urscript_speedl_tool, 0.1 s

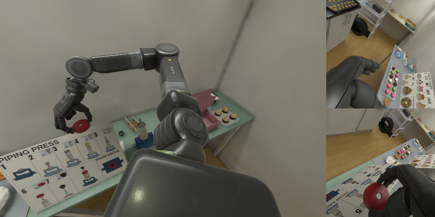R -330 349 269, 0 100 0, -67 0 -74, 52, tips 15 15 124, 24 82 125, 6 81 125, -10 42 56, -22 42 51. L -563 136 -244, -71 43 57, 52 -23 82, 96, tips 15 12 123, 21 -106 124, 4 -106 125, -13 -107 122, -28 -104 102. Base. Head -75 44. Camera 680, 0 70 72, 100 0 0

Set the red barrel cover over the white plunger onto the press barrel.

speedl(in_tool([0.000, 0.000, 0.000, 0.00, 0.00, 0.00]), a=5) # right
rq_move(155) # right
set_thumb([0.000, 0.000, 0.000]) # right
set_index([0.000, 0.000, 0.000]) # right
set_middle([0.000, 0.000, 0.000]) # right
set_ring([0.000, 0.000, 0.000]) # right
set_little([0.000, 0.000, 0.000]) # right
speedl(in_tool([0.000, 0.000, 0.000, 0.00, 0.00, 0.00]), a=5) # left
rq_move(0) # left
set_thumb([0.000, 0.000, 0.000]) # left
set_index([0.000, 0.000, 0.000]) # left
set_middle([0.000, 0.000, 0.000]) # left
set_ring([0.000, 0.000, 0.000]) # left
set_little([0.000, 0.000, 0.000]) # left
set_base([-0.132, -0.103, -0.56])
set_head([0.00, 0.00])
